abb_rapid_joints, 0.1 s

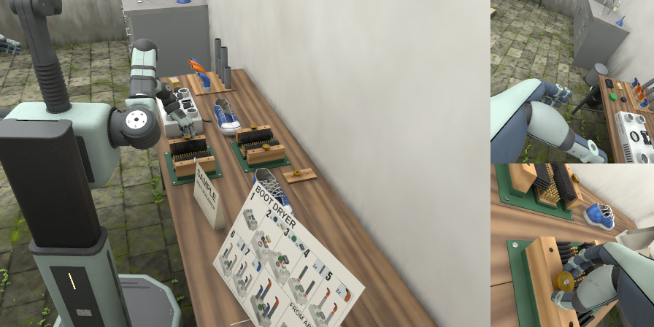R joints 121 -5 11 89 52 -49 102, 459 -273 89, 0 -1 -100, -59 -81 1, 29, tips 12 19 105, 20 60 106, 6 60 105, -8 34 55. L joints 153 77 73 105 72 -19 18, 479 313 449, 36 -84 -42, -77 -51 38, 81, tips 13 10 103, 18 -89 104, 3 -89 105, -11 -90 102. Torso joints 693. Base. Camera -941 -535 967, 81 1 -59, 2 -100 1
T_ROB_R: MoveAbsJ [121.0,-4.8,10.5,89.3,51.7,-49.4,102.2], vmax, fine, tool0;
T_ROB_R: g_MoveTo 28.7;
T_ROB_R: Set_thumb [12.3,18.5,104.7];
T_ROB_R: Set_index [19.9,59.9,105.6];
T_ROB_R: Set_middle [5.8,59.8,105.1];
T_ROB_R: Set_ring [-8.3,33.5,55.3];
T_ROB_L: MoveAbsJ [152.9,77.0,73.5,105.4,72.2,-18.5,18.2], vmax, fine, tool0;
T_ROB_L: g_MoveTo 80.6;
T_ROB_L: Set_thumb [12.6,10.3,103.3];
T_ROB_L: Set_index [17.8,-89.0,104.3];
T_ROB_L: Set_middle [3.4,-89.5,105.3];
T_ROB_L: Set_ring [-10.6,-90.1,102.1];
Set_torso [693.0];
Set_base [0.0,0.0,0.0];

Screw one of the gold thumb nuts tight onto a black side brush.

T_ROB_R: MoveAbsJ [120.8,-4.8,10.5,89.0,51.9,-49.8,102.3], vmax, fine, tool0;
T_ROB_R: g_MoveTo 10.2;
T_ROB_R: Set_thumb [12.4,23.5,104.7];
T_ROB_R: Set_index [19.9,53.9,105.6];
T_ROB_R: Set_middle [5.8,54.8,105.1];
T_ROB_R: Set_ring [-8.3,33.5,55.4];
